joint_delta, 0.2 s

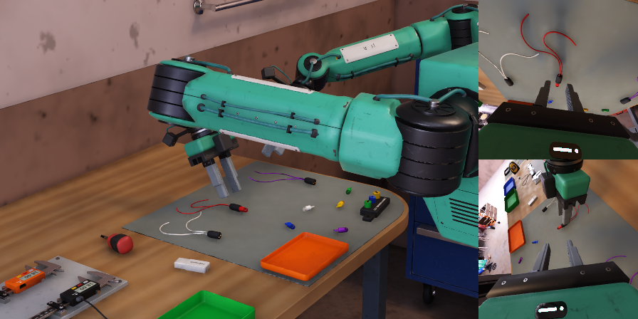R joints 95 36 -105 93 -41 46 -39, 601 -20 106, -12 76 -64, 93 -14 -34, 34. L joints 97 18 -112 69 125 -90 52, 622 97 45, -44 -5 -89, 12 -99 0, 32. Torso joints 576. Camera -471 1184 657, 66 -67 -33, -72 -69 -3

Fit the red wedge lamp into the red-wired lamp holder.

R499500500500500500499500 L551514493546481530526500 T501
